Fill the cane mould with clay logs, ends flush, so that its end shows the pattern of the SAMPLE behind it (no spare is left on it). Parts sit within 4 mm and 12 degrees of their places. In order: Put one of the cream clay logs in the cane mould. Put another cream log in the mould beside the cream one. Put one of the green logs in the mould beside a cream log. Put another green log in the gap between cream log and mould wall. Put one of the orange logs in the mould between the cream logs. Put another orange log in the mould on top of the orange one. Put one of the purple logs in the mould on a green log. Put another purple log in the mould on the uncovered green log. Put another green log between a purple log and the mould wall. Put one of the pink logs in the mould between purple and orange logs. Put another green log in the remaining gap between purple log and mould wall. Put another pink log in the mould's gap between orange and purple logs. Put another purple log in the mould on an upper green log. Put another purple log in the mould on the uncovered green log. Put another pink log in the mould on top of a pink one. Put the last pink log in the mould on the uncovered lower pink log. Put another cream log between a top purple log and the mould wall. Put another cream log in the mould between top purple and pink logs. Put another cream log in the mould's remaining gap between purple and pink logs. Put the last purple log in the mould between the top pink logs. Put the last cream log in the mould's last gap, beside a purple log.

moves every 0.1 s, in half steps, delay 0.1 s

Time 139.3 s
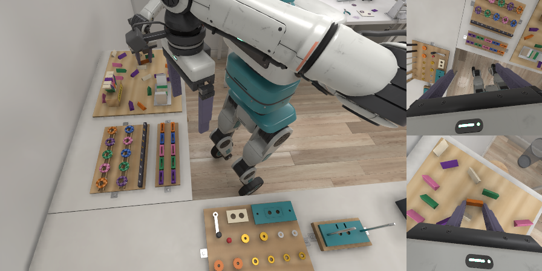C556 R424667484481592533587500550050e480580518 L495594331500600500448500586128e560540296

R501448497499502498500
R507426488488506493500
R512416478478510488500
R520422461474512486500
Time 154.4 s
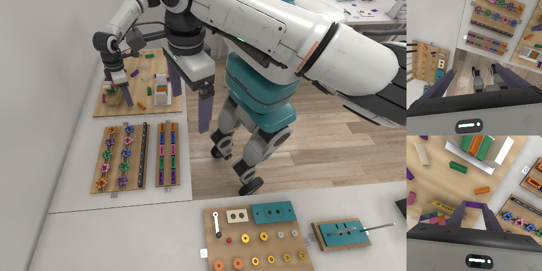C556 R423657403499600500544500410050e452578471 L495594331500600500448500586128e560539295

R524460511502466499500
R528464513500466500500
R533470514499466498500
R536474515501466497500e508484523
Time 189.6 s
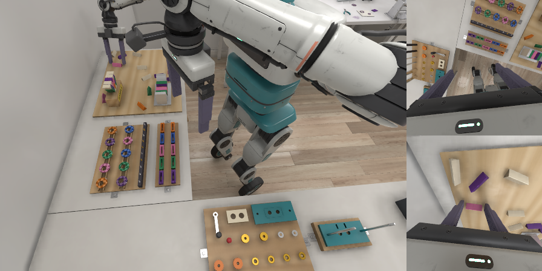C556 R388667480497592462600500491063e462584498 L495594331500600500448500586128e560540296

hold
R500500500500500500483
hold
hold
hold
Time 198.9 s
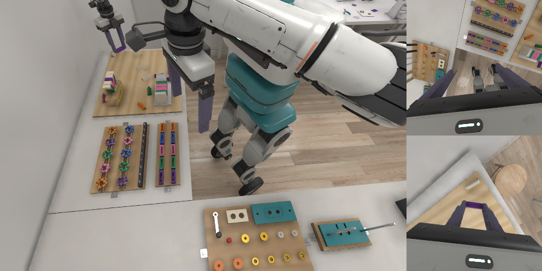C556 R391655496500600500563500577050e464576501 L495594331500600500448500586128e560540296

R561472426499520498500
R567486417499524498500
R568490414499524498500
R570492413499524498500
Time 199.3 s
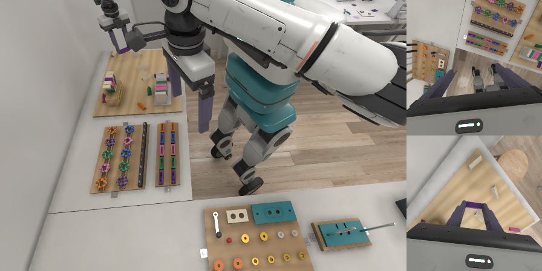C556 R404648479499600501574500567050e472574510 L495594331500600500448500586128e560540296

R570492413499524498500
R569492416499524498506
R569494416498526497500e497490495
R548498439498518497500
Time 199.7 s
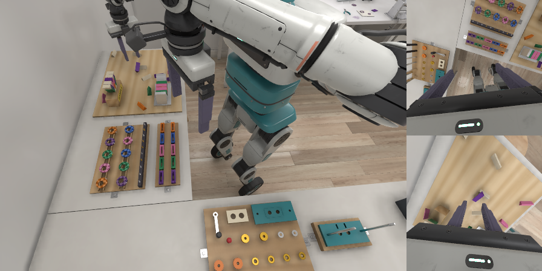C556 R417646463499600501584500554046e474575513 L495594331500600500448500586128e560540296

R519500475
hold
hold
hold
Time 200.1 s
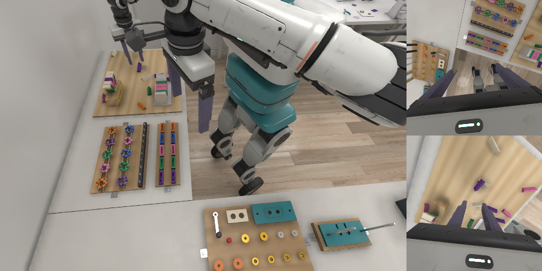C556 R424646456500600500588500547046e473573512 L495594331500600500448500586128e560540296

hold
R498504504505488497512
R497508509510476493500
R497510509512470492500
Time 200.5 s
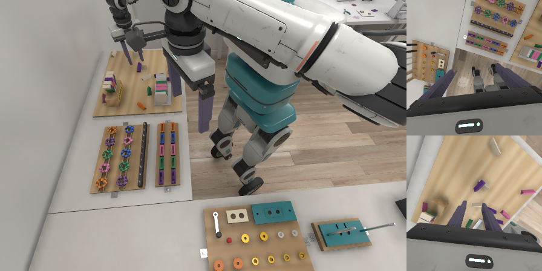C556 R423647456502600503585497553046e472573511 L495594331500600500448500586128e560540296

R497512509512470492500
R495510511513472491500
R496510508513472491500
R496510508513470494500
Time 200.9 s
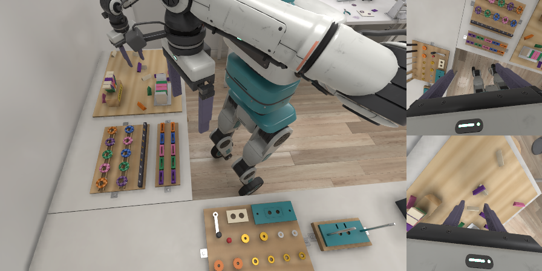C556 R423649458506599512573487567058e468571506 L495594331500600500448500586128e560540296

R495510511513470494500
R495510511512472492500
R496510508512472492500
R497510509512472492500
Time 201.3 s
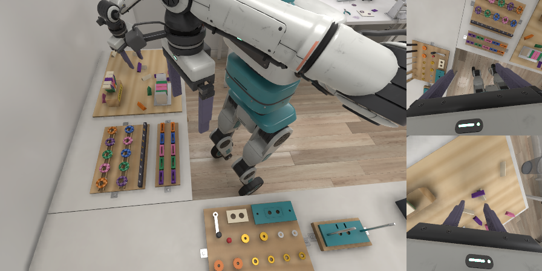C556 R421651461508597524553476581058e464570501 L495594331500600500448500586128e560540296

R497510509512472492500e488492479
R495510511512472492500
R494510509512470492500
R497512509512470492500
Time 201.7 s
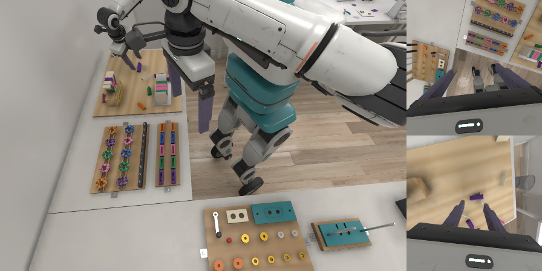C556 R420654463507594534532465588058e461569496 L495594331500600500448500586128e560540296

R497510509513472494500
R495510511513472494500e491510487
R496510508510474493500e492512488
R499506506507484496500e496506493
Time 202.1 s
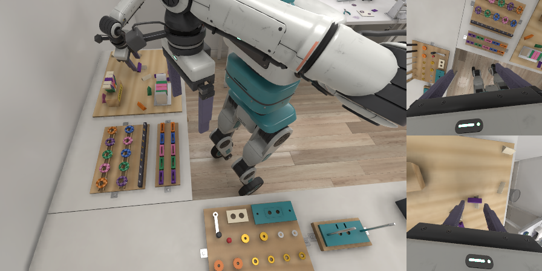C556 R419656465504590544510456589058e459570492 L495594331500600500448500586128e560540296

hold
hold
hold
R499520510496498501500
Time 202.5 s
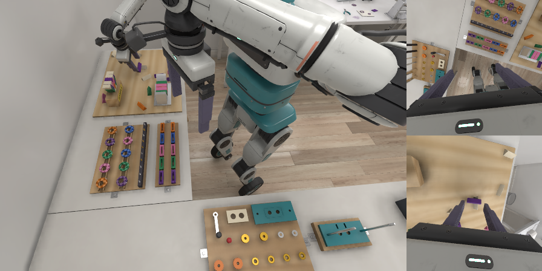C556 R419656465503589546505454588058e459571491 L495594331500600500448500586128e560540296

R499538520493496500500
R501536519
R501522512
R501510504
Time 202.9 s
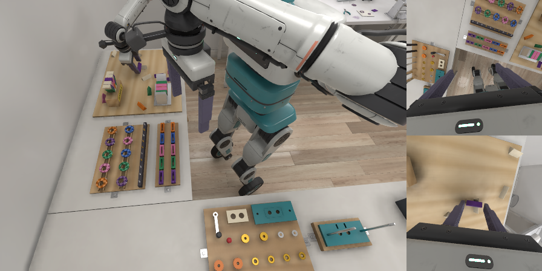C556 R419663468502590543503457590058e460573494 L495594332500600500448500586128e560540296

hold
hold
R500500500500500500488
hold
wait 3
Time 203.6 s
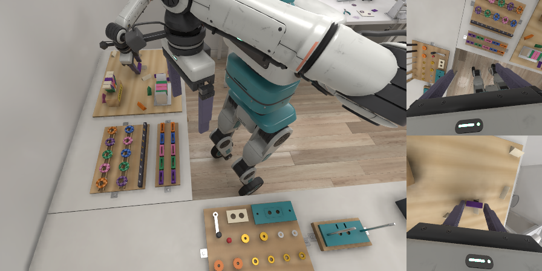C556 R419664469502590544504456590058e460574495 L495594331500600500448500586128e560540296

hold
R500496500
R500476500500502500500
R501452497500504500500
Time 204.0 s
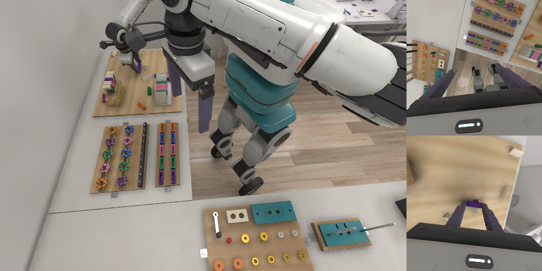C556 R419663469502590544504456590050e460574495 L495594331500600500448500586128e560540296

R507442488497514499500
R514444481497526499500
R520452472494534499500
R525462465490534499500
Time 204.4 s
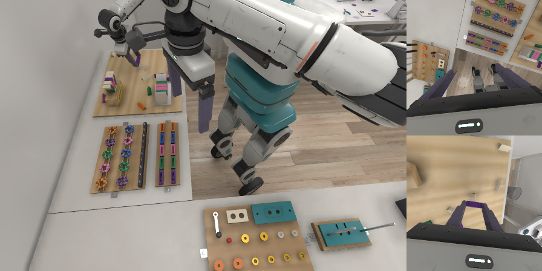C556 R421651466508591541516458589050e461571496 L495594331500600500448500586128e560540296

R525472462487532502500
R528482462486532504500
R528486460484532506500
R527488458483530507500
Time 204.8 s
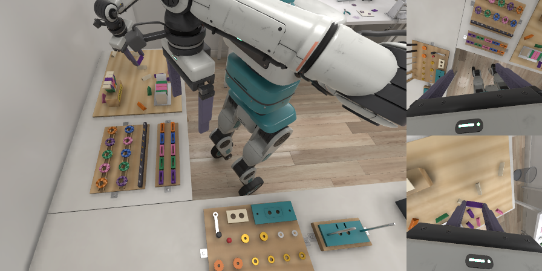C556 R427645457514595529540468586050e462570497 L495594331500600500448500586128e560540296

R528492460482530509500
R528494460482530509500
R528496460484530508500
R528498460485530510500e515498519
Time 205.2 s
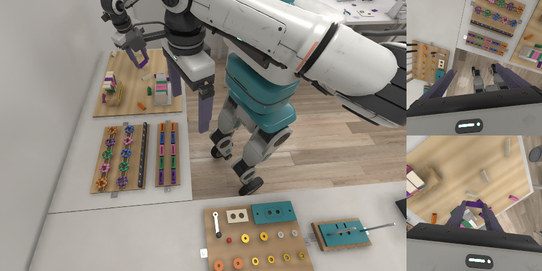C556 R434643448512598513560482578050e465571502 L495594331500600500448500586128e560540296

R527498458488530511500
R529500457488532511500
R531502456489532509500
R532504455491532508500
